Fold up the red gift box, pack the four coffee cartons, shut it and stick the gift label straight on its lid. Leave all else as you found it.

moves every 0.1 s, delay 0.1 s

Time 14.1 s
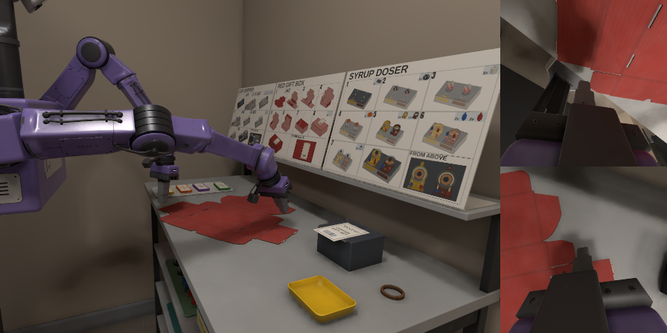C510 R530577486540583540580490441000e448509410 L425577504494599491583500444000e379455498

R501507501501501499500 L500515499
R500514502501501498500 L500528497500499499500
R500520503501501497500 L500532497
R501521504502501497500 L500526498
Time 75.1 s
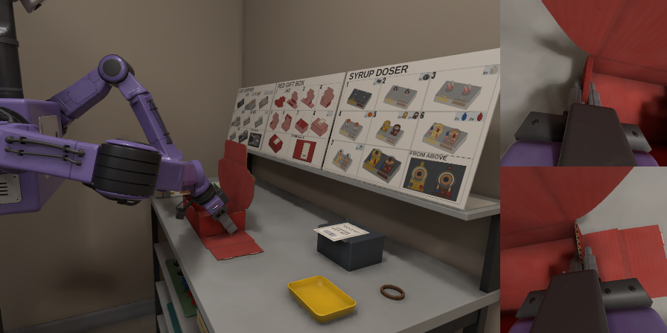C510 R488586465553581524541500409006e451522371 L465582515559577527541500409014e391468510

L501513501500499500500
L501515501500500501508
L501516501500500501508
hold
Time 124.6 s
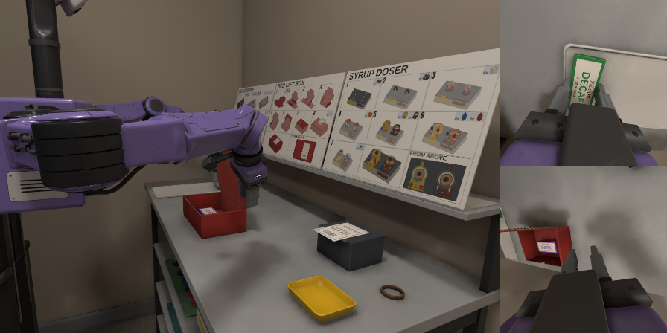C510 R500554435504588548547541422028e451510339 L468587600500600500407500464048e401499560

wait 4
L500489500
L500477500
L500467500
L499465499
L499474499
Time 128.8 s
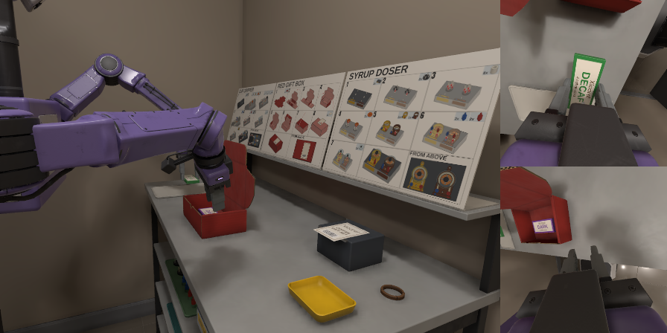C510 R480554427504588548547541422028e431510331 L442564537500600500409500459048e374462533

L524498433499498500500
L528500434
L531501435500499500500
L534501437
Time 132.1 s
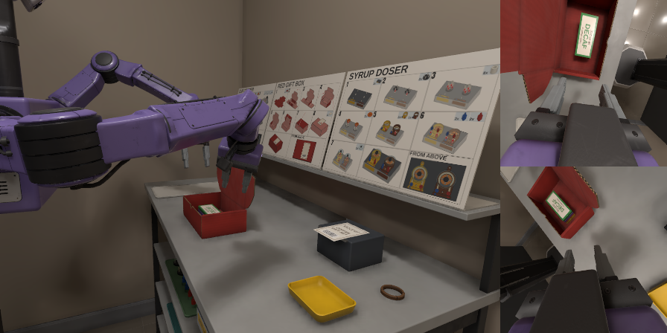C510 R492544436486584552598519495040e443509348 L453544516514594470410500457065e365462541

R512492508503477491500 L526478546482501493500
R513493509503477491500 L537484541483502493500
R514493511503477491500 L542494530487501495500
R515493515503477491500 L540504518
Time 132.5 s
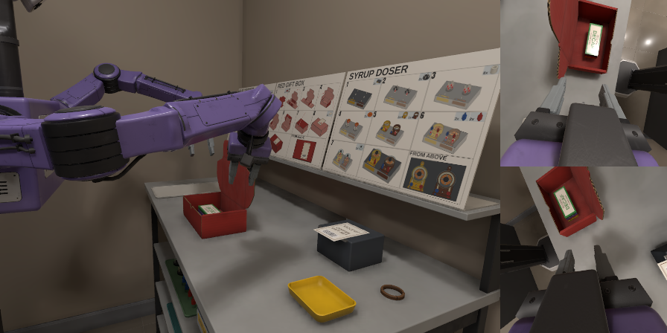C510 R496541439481584550597509522040e447509355 L460537530521585452409499459065e369474549

R517496522503481493500e513502538 L529507507496500498500
R520501530503487496500
R521506536 L507502500
R519508537502498500500
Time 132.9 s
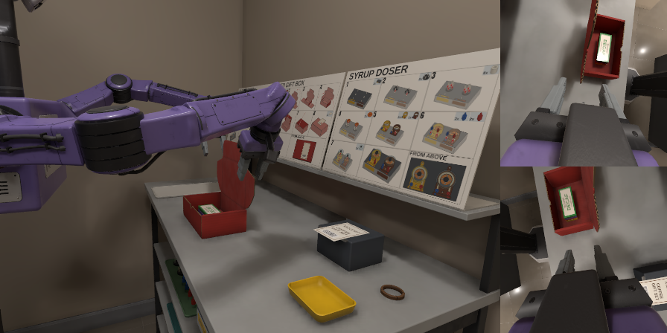C510 R502540446476584549591502541040e451509369 L469539533522582447409498459065e375479548

R513506528
R507504515501501500500
hold
R501500500
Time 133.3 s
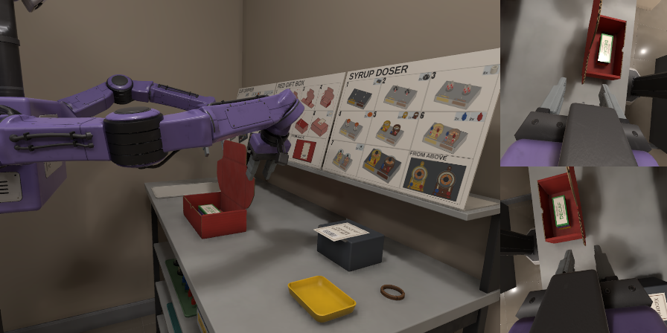C510 R506542454475583550591502542040e453509377 L469539534522582447409498459065e376479548

hold
hold
R496510507500501500484 L501510494500499500460
R492520512501502500500 L503520486
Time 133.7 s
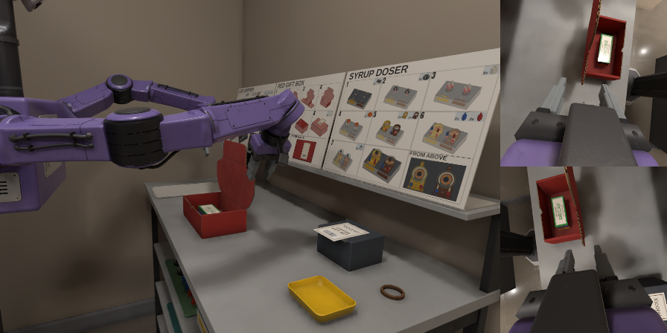C510 R506542454476583550591501542040e453509377 L469539533522582447409499459059e376479548

R489528516 L505527480
R490528517 L507528480
R493521512 L505521486500500499500
hold
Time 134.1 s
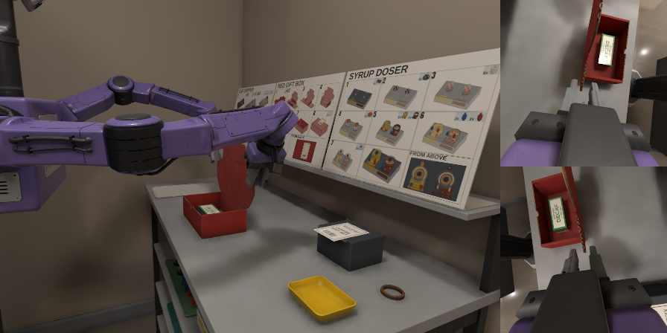C510 R503550459477583551592501540024e453513377 L471547528523582447409498458025e378481547

R498504503
hold
hold
hold
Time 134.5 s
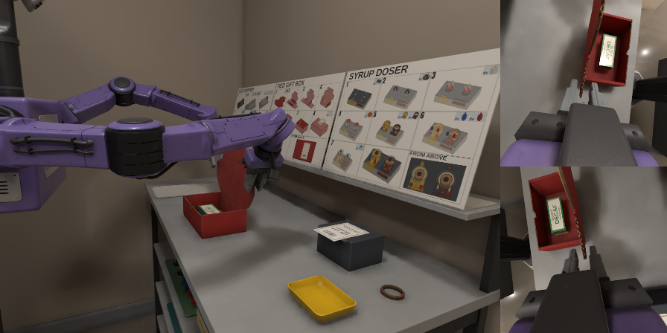C510 R502552461477583551592501540024e453513377 L471549526523582447409499458025e378481547

hold
R500500500500500500476 L500500500500500500476
hold
hold
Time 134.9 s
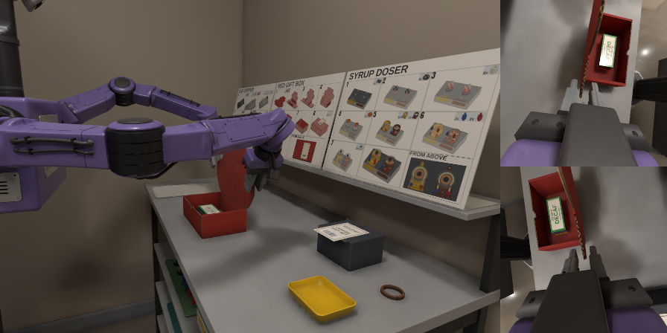C510 R503552461477583551592501540006e453513377 L471549527523582447409499458003e378481547

hold
hold
Le504493492
Le507486484
Le511481476
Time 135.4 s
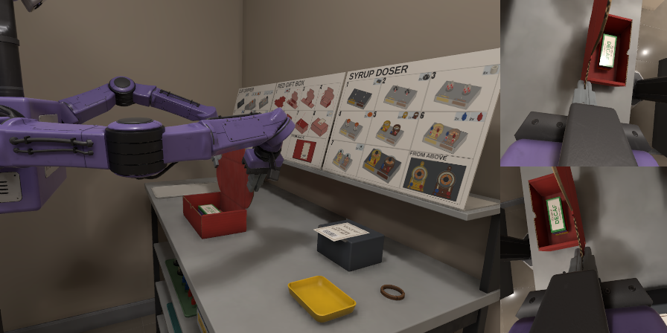C510 R502552461477583551592501540006e453513377 L471549527523582447409499458002e379479546

Le513481472
Le514482469
Le515484467
R500500500500503500500 L500500500501497501500e512484468
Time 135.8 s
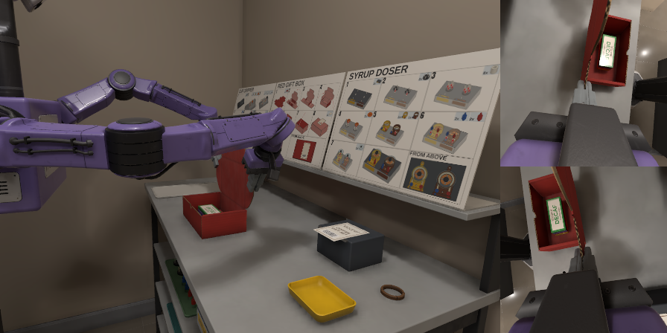C510 R502552460477583551592501540006e453513377 L471549526524581446409499459002e382474537

R497500499500509500500e498503485 L498500499501490501500e503480473
R494500498499516500500 L496500497502483501500
R491500498499521499500 L493500495502478501500
R490500498500523499500 L492500494501476501500
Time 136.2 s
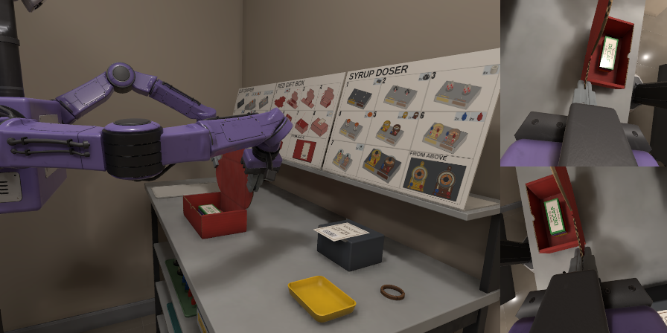C510 R502552460482583553595501530006e452514370 L471549526530581449414499449002e382467530

R489500499500524499500 L492501494501475501500
R488500500501524500500e493497471 L493501494501475501500
R488500501501524500500e493497475 L494501493501475501500
R488500501501524500500e494497480 L494500492501475501500
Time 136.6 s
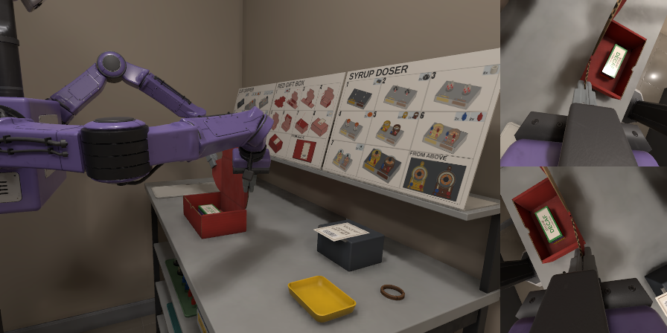C510 R499552459498583556600500504006e449513361 L469549525543581460432500427002e376459525

R488500501501524499500 L494500491501475500500
R488501502501524498500 L494501490501475500500
R488501503502524498500 L494502489501475499500
R488501503502524498500 L494502489501476498500
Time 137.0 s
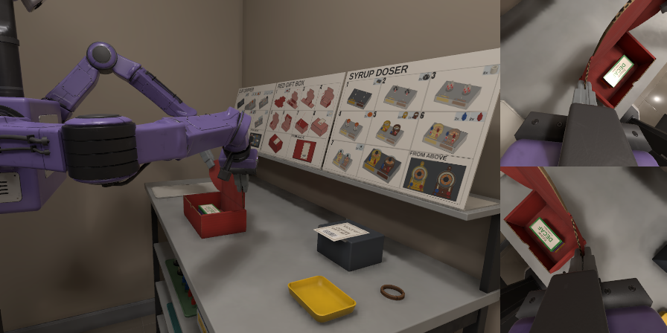C510 R495552459514582555597499477006e447510355 L467549522553581474455501411002e372453518

R488502504503524498500 L495502488500476498500
R488502504503524497500 L495502488500476497500
R488503504503524496500e500498500 L495502488500476496500
R488503504504524496500e501499502 L495503487500477495500
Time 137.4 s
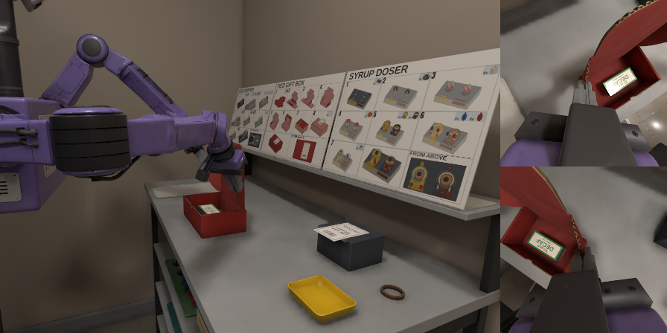C510 R491553460531580551587497451006e446508353 L465549519561579491482503402002e369450512

R488504505505523495500 L496503487500477494500
R488505505505523495500 L496504487500477493500
R488505506506523494500 L495505487500478493500e500505516
R489506506507523494500 L495505487500478491500e504507514
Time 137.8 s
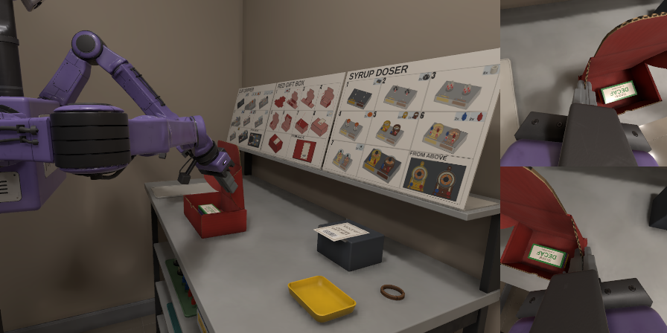C510 R487554462548575545572496430006e447508355 L463550516567574509509505401002e368449514

R490507505508522493500 L496506486500479490500e510508505
R490508504509520491500 L496507486500480489500
R490510503510518489500 L495508486501482486500
R490512502511515486500 L493510486502485483500
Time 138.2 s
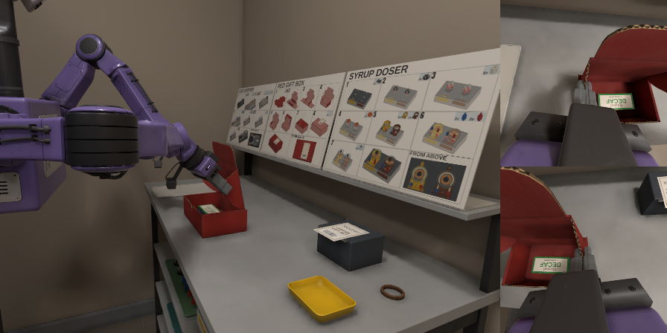C510 R484555463564567538553498415006e449510359 L461552513571565527533503406002e372452514

R490514501512512484500 L491513487504489481500
R490516499512509482500 L491514488506493479500
R491517498512505480500 L491516490508497478500e534523469
R491517497511502479500 L490517491509500478500e538531473
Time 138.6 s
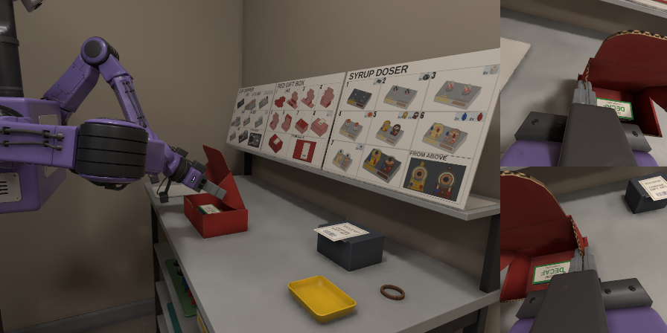C510 R481559463579549536541501409006e450516362 L458556510578547540546500411002e381457505

R492518497510500478500 L490518492510501478500e540538477
R493517497509499479500e500517507 L491517493510502480500e537540479
R495512498506498485500e500510507 L494513494506502486500
Re501501505 L497507496
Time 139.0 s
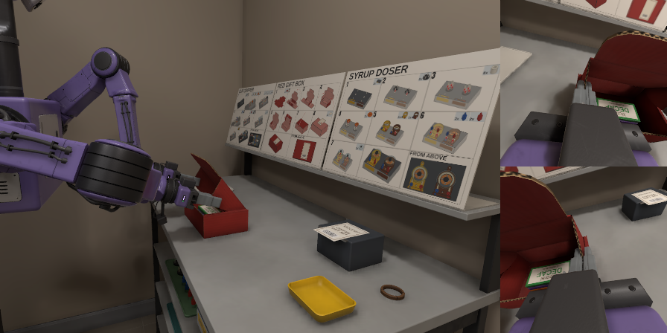C510 R478565462588526540541502409006e449523364 L455561508587523544545499411002e393468498

R499502500501499497500
hold
hold
L500500499500501500540
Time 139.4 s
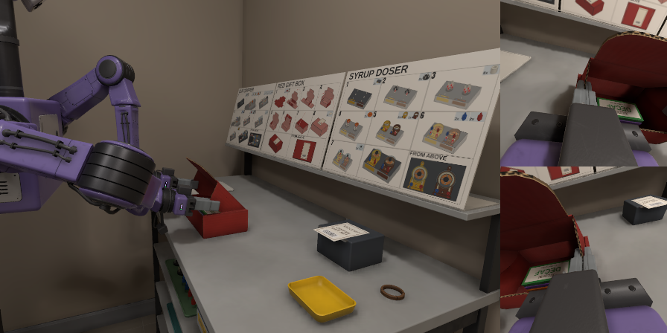C510 R478566462589521542542502409006e450523364 L455562508588519544545499411002e394470498

L500500498500501500540
L500500499500501500540
L500500500499500500520
hold
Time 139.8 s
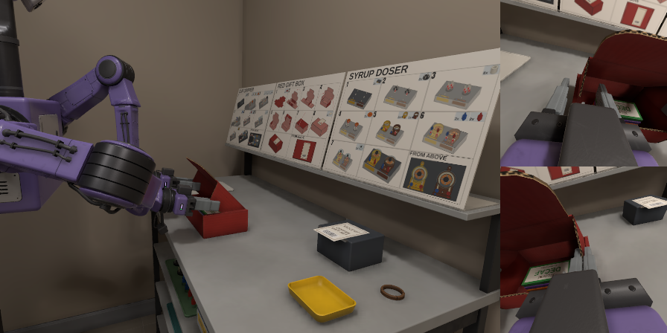C510 R478566462588521542542502409006e450523364 L455562507588518543544499410062e394470497

hold
L500500500500500500500
Le502503516
Le503509537
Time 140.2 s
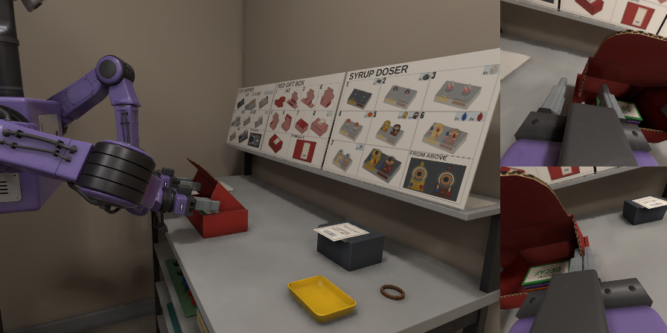C510 R478566462589521542542502409006e450523364 L455562507588519543544498410062e394470498

Le503515556
Le501522564
L500500501e498527566
Le495532564
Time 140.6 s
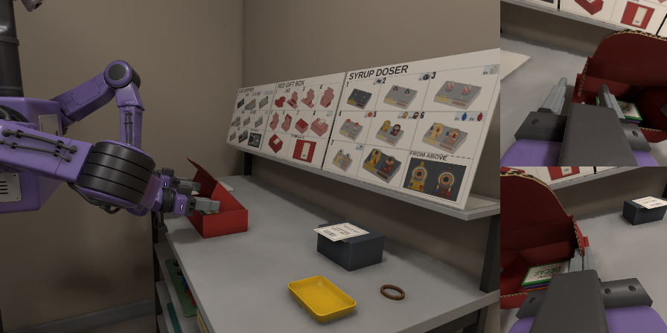C510 R478566462589521542542502409006e450523364 L455562507588519543544498410062e394476517

Le492537561
Le489541558
Le486545554
Le483549550
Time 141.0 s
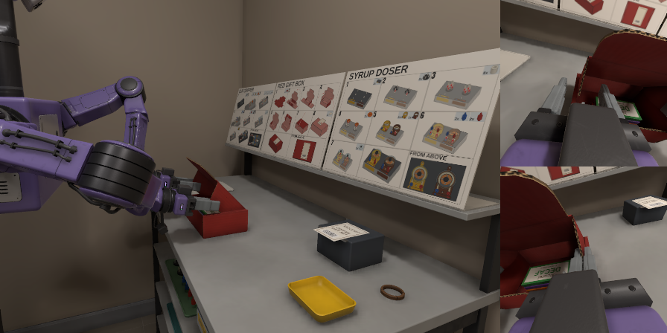C510 R478566462588521542542502409006e450523364 L455562507588519543544498410062e392488536

Le480554545
Le477556541
L499499502500504499500e472549537
L497497503501511500500e464532536
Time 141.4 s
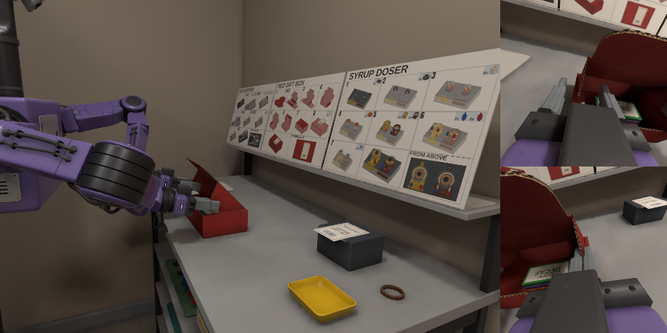C510 R478566462589521542542502409006e450523364 L455562507588520543544498410062e385505550

L495495502501519500500
L493494501501524500500
L492495501500526500500
L491495501500527501500
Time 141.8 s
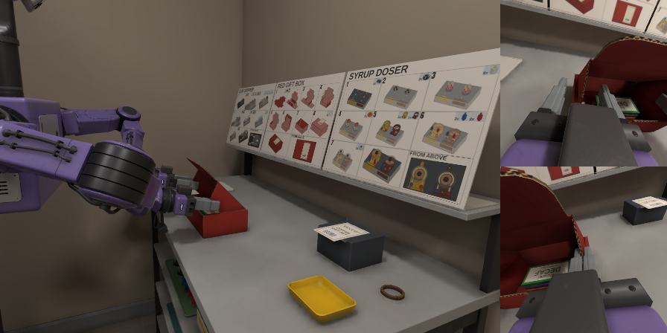C510 R478566462589521542542502409006e450523364 L453561508595519526527500404062e370508561

L491495501500527501500
L490495502500527502500
L489495506501526503500
L488494512502526505500
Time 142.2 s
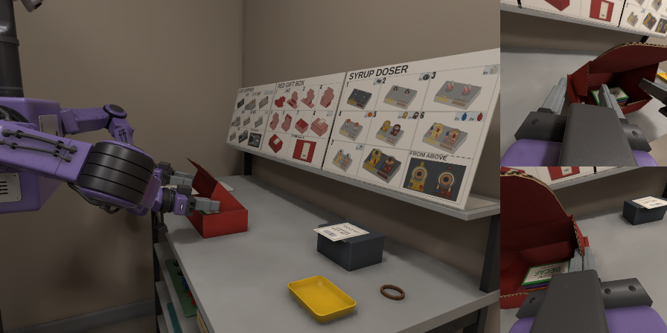C510 R478566462589521542542502409006e450523364 L451559509598520498498500400062e351506569

L488494517502525507500
L487493521502525508500
L487493523502525509500
L486493524503525509500
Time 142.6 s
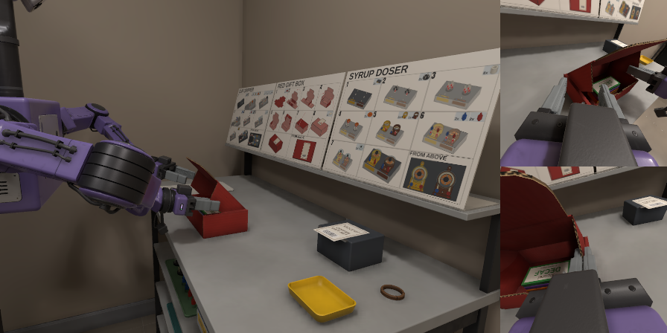C510 R478566462589521542542502409006e450523364 L447557514592527473471502404062e331506571

L487491523504525510500
L488489522504524510500
L491484519506523511500
L495480514508522512500e509482500
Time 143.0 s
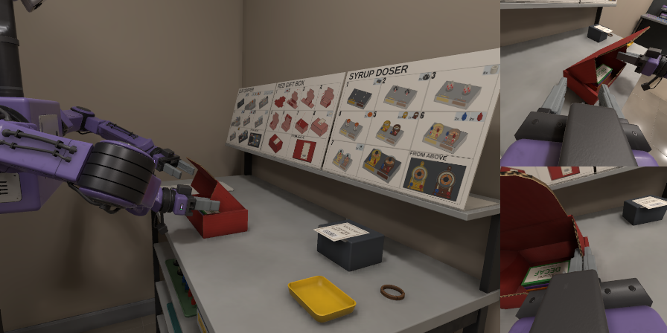C510 R478566462589521542542502409006e450523364 L443554521579537451447502415062e322508570

L500474508510520513500e520470500
L505469503512519513500
L508466499514517514500
L510464497515517514500
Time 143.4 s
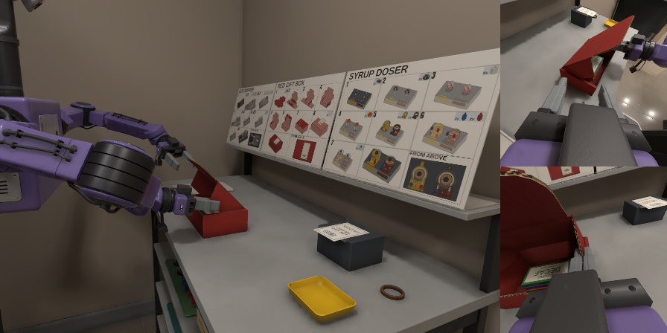C510 R478566462589521541542502409006e450523364 L443546524560552440429502430062e330498569

L511465495516516514500
L512466493516515514500
L514471487517513514500
L518479478518511513500
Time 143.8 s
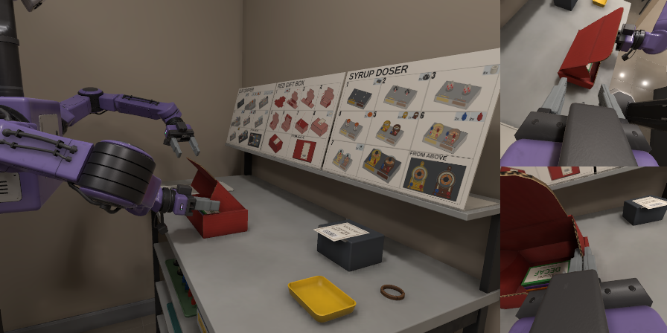C510 R478566462589521542542502409006e450523364 L446535523540571442417501444062e343483565

L521489468520508513500
L525497460521506512500
L526502455522504512500
L527504453523503512500
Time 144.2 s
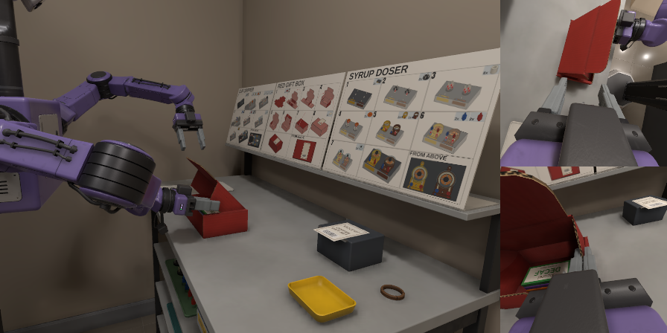C510 R478566462589521541542502409006e450523364 L453531513524587456412500452062e360470551

L527505453523503512500
L528504453523503511500
L528505454522503511500
L527508455522503511500
